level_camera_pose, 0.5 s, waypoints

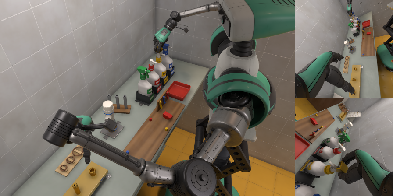R 63 742 1284, -27 95 18, -58 -1 -81, 23, tips 15 27 124, 24 64 126, 6 65 125, -10 43 56, -22 42 51. L -187 564 420, 0 100 0, 11 0 -99, 96, tips 15 12 123, 21 -106 124, 4 -106 125, -13 -107 122, -28 -104 102. Base. Camera 1823, -1 67 74, 100 2 0
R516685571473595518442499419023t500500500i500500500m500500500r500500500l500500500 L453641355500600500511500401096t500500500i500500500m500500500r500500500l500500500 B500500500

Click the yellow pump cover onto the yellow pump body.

R516692571473595518442499419008t502523493i498488496m499490496l501499501
